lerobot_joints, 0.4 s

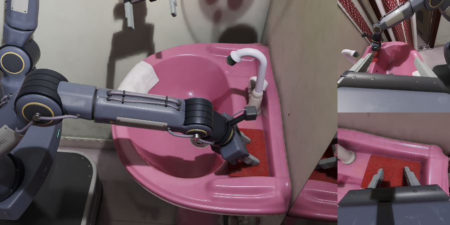R joints -24 55 -32 51 19 40 161, 762 -103 21, 64 18 -75, 27 -96 0, 54. L joints 6 15 -1 76 47 84 64, 494 155 221, 17 -90 -39, -92 -1 -39, 110. Torso joints 274. Camera 593 -615 765, -4 64 -77, 100 7 0
{"right_j1.pos": -24.3, "right_j2.pos": 54.8, "right_j3.pos": -31.7, "right_j4.pos": 51.4, "right_j5.pos": 18.6, "right_j6.pos": 40.0, "right_j7.pos": 160.7, "right_grip.pos": 49, "left_j1.pos": 6.2, "left_j2.pos": 14.5, "left_j3.pos": -0.6, "left_j4.pos": 76.2, "left_j5.pos": 47.3, "left_j6.pos": 84.5, "left_j7.pos": 64.1, "left_grip.pos": 100, "t1.pos": 273.7}

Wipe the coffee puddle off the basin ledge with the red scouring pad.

{"right_j1.pos": -28.9, "right_j2.pos": 46.9, "right_j3.pos": -33.4, "right_j4.pos": 58.8, "right_j5.pos": 17.4, "right_j6.pos": 37.3, "right_j7.pos": 160.7, "right_grip.pos": 87, "left_j1.pos": 6.2, "left_j2.pos": 14.3, "left_j3.pos": -0.6, "left_j4.pos": 76.5, "left_j5.pos": 47.3, "left_j6.pos": 84.3, "left_j7.pos": 64.1, "left_grip.pos": 100, "t1.pos": 273.6}
